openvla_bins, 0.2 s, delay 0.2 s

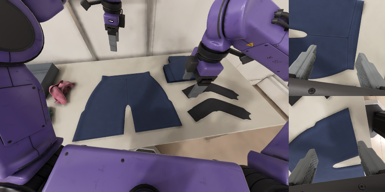R 171 -41 363, 0 54 84, 1 84 -54, 76. L -141 -251 462, -18 54 83, -4 -84 54, 75. Base. Head 6 57. Camera 1416, 0 -54 -84

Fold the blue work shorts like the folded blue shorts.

129 131 132 128 116 112 198 135 128 136 133 133 145 195 128 128 128 128 128
